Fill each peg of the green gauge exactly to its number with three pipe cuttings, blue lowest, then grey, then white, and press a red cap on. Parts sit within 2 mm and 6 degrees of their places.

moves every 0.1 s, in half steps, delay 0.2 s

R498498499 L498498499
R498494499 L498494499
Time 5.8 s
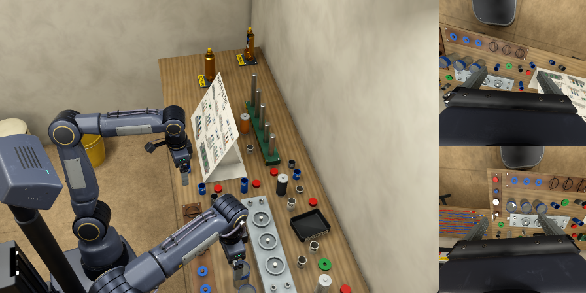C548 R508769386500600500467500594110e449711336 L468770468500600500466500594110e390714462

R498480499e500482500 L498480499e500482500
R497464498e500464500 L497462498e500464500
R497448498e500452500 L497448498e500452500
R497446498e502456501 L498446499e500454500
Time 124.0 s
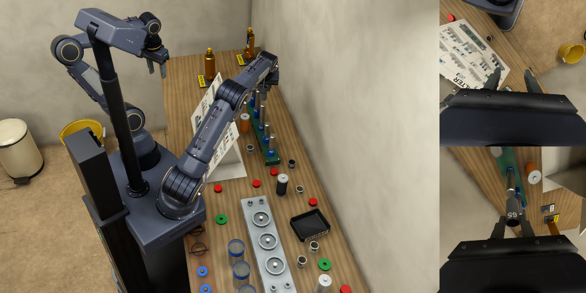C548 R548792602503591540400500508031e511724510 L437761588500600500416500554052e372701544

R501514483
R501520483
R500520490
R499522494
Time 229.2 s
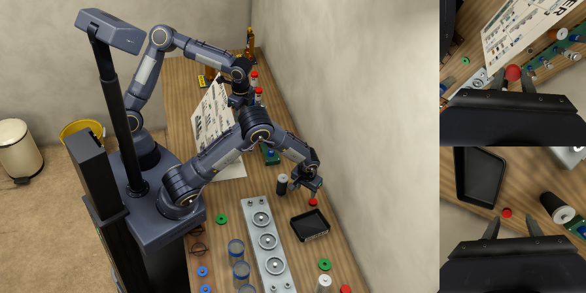C548 R589839493511598514421500561056e533722468 L525785555500600500546500589034e451715581

R524528511504494498500 L556532590501460498500
L556536593501460498500e546552516
L556538593501460498500e550560514
L556538593501460498500
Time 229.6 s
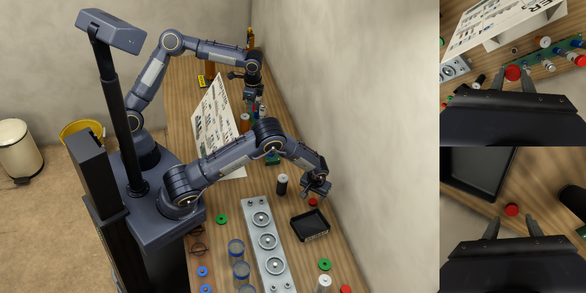C548 R596846496511598517417500556056e539730469 L535791571500600500524500597034e459723583

L556536590501460498500
L551532584501464498500
L542526569501470498500
L532520553501478498500
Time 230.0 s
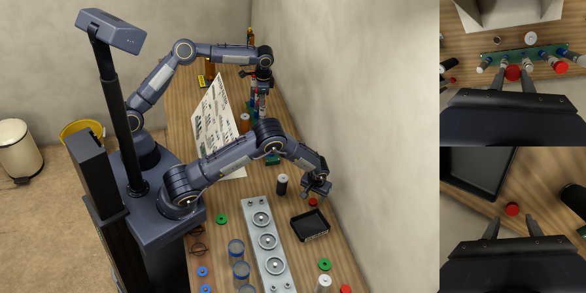C548 R596846496512598517417500556056e539730469 L547799590500600500495500600034e470737584

L517510526501488498500
L504502508
hold
hold
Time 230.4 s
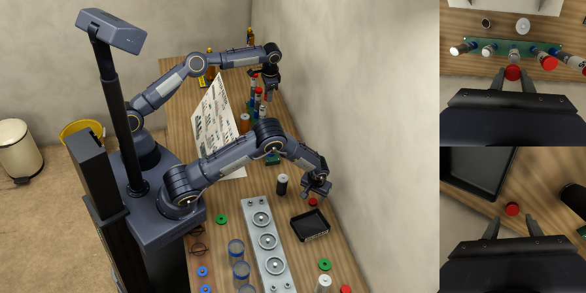C548 R596846496512598517417500556056e539729468 L553802599500600500482500598034e476745581

hold
hold
L481510498
L467522497499498502500
R497498500 L468526498
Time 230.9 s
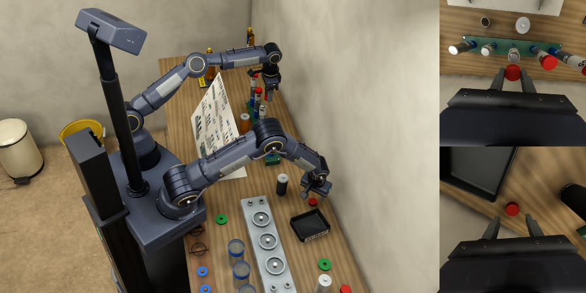C548 R596846496512598517417500556056e539729469 L553802599500600501482499598034e475744582

L478528498
L491528498
L496526499
L497526500
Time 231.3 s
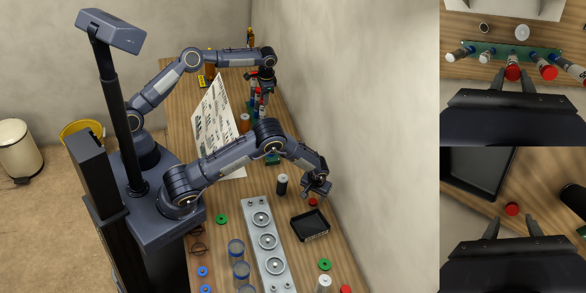C548 R596846496512598517417500556056e539730469 L548808599499600500481500598034e471741586

L497524500
L496520499
L496520499
L496524499
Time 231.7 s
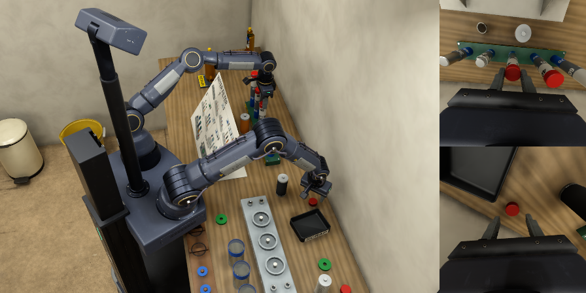C548 R595846496512598517417500556056e539730469 L548813599500600500481500598034e472743587

L497526500
hold
hold
hold
